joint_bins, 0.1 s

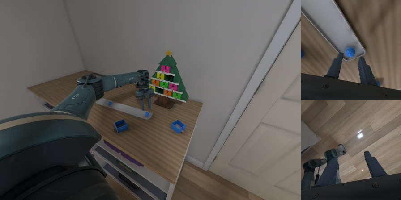R joints 18 125 -42 134 104 -55 36, 248 -420 118, -1 0 -100, -26 -97 1, 60. L joints 81 55 -88 57 -79 89 -118, 513 440 62, -12 -21 -97, 87 -49 0, 35. Torso joints 408. Base. Head 40 34. Camera 97 57 504, 63 53 -56, 64 -77 0

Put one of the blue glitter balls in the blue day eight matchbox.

128 128 128 128 128 128 128 139 127 128 128 129 128 126 128 80 128 128 128 128 128 128
